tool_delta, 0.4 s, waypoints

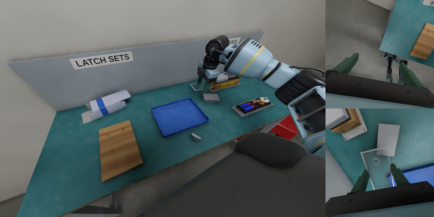R 218 347 511, -2 99 10, 24 10 -96, 58. L -424 153 0, 0 100 0, 89 0 46, 110. Base. Head -28 46. Camera 427, 0 72 70, 100 0 0

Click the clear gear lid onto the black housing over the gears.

R630561494500500492491 L500500500500500500500 B500500500
